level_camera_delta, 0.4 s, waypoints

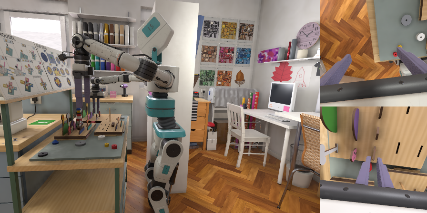R -526 312 1449, 0 100 0, 99 0 14, 17. L -338 127 778, 0 100 0, -17 0 99, 128. Base. Camera 416, 1 17 99, 100 -4 0

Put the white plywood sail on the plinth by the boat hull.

R500538499500500500500 L500500500 B500500500
